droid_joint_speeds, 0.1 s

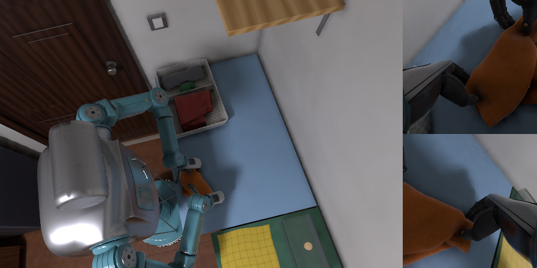R joints 24 28 -55 111 11 -84 58, 376 -116 826, -21 1 -98, 98 0 -21, 30, tips 15 23 125, 21 68 125, 4 68 126. L joints 59 26 -105 113 23 -82 101, 326 63 822, -21 0 -98, -98 0 21, 27, tips 16 -24 124, 21 -65 126, 4 -66 126. Torso joints 381. Base. Camera 363 -256 2044, 5 37 -93, 95 -32 -7

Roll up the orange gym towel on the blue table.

[-0.01, 0.00, 0.00, 0.01, -0.01, 0.00, 0.01, 0.79, 0.000, 0.011, 0.001, 0.000, -0.014, 0.000, 0.000, -0.013, 0.001, -0.01, 0.00, -0.01, 0.01, -0.01, -0.01, 0.01, 0.81, 0.001, -0.014, 0.000, 0.000, 0.000, 0.000, 0.000, 0.017, 0.000, 0.000, 0.000, 0.000, 0.00]
